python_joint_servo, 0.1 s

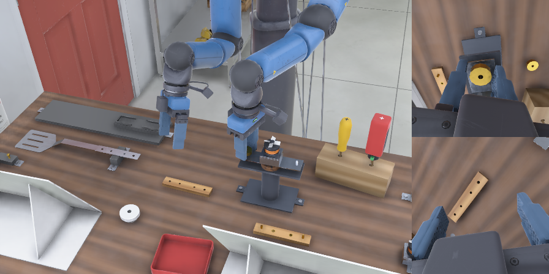R joints 34 -9 127 0 -96 40, 381 -418 132, 31 -21 -93, -92 -30 -24, 94. L joints -47 47 50 0 -98 -90, 493 -234 150, 0 0 -100, -68 74 0, 35. Torso joints 804. Base. Camera 1454 -437 1009, -77 8 -64, 15 99 -5
right.servo_j([0.590, -0.155, 2.211, -0.003, -1.671, 0.701])
right.gripper.move(0.094)
left.servo_j([-0.827, 0.824, 0.881, 0.003, -1.707, -1.570])
left.gripper.move(0.035)
torso.move(0.804)
base.move(0.000, 0.000, 0.000)

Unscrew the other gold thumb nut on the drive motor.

left.servo_j([-0.826, 0.823, 0.881, 0.004, -1.704, -2.041])
